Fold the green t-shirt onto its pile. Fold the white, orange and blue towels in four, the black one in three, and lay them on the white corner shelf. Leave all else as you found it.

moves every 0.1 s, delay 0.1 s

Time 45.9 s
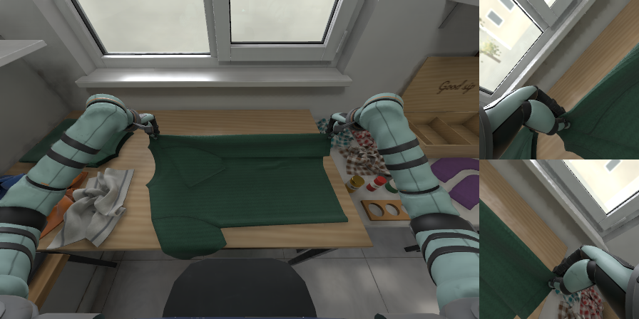C551 R581601360499600506500494600000t513530605i518541605m503540605e608590272 L423601361500600506499506400000t513471605i518459605m504458605e384582274 E500546

R500527525495500500500 L500526525495500500500i496526484
R500527525495500499500 L500527525495500500500
R500527524495500499500 L500527524495499501500
R500526523495501500500 L499526523495499501500
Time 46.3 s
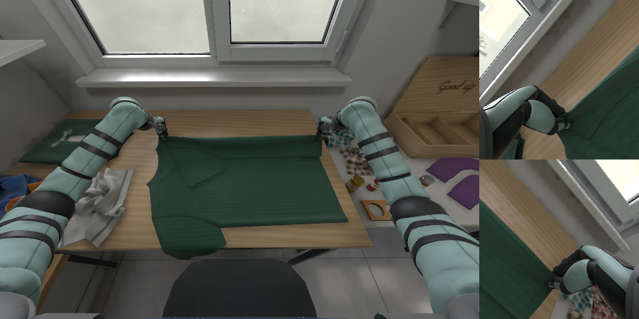C551 R581614372500600496500504600000t513530605i518541605m503540605e600590280 L423614372501600497499497400000t513471605i518459605m504458605e393584282 E500546

R500524521495501500500 L500524521495500500500
R500521518495500500500 L500520518495500500500
R500515514497500499500 L500515514496500500500
R500510509498500499500 L500511509498500500500
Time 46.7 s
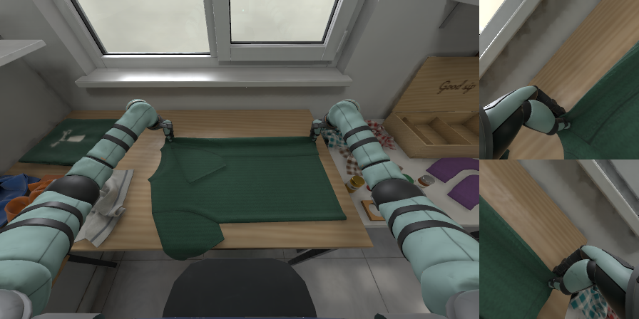C551 R581625380499599488500512599000t513530605i518541605m503540605e591586289 L423625381500599487500487401000t513471605i518459605m504458605e404583290 E500546

R501504504499500500500 L500505504
R500500500
hold
hold
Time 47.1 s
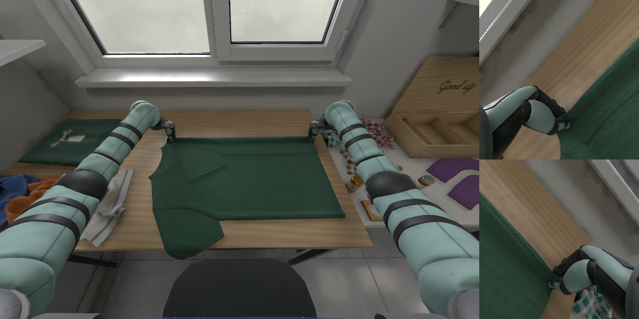C551 R581628383500599486500514599000t513530605i518541605m503540605e588584292 L423628383500599486500486401000t513471605i518459605m504458605e408582293 E500546

hold
hold
R500498502501500500500 L500498502501500501500
R500498506503500500500 L500498506502500501500
R500499510504500500500 L500499510504500500500
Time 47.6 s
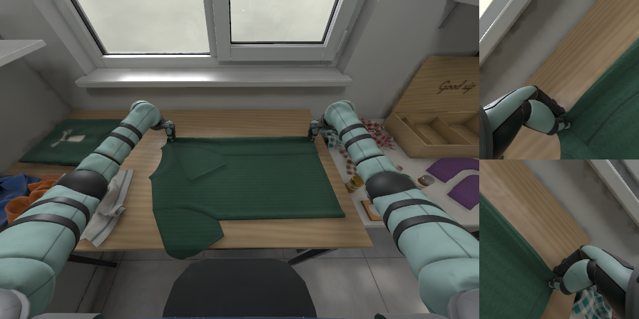C551 R581628383500599487500513599000t513530605i518541605m503540605e587584292 L423628384500599487500487401000t513471605i518459605m504458605e408582294 E500546

R500499513505500500500i495474483 L500499512505500500500
R500499513506500499500 L500499513505500500500
R500499513506500500500 L499499514505500500500
R500499510504500500500 L500499511505500500500
